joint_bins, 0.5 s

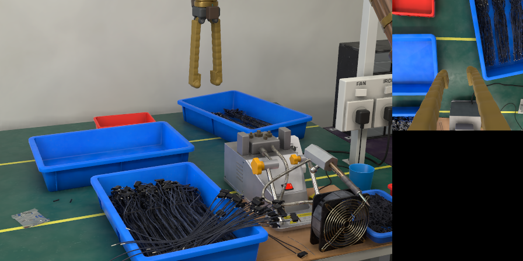R joints -10 33 82 1 65 1, 943 172 233, -1 1 -100, 16 -99 -1, 49. Camera -637 766 642, 89 -32 -32, -34 -94 0

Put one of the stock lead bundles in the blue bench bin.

146 154 89 129 142 102 89
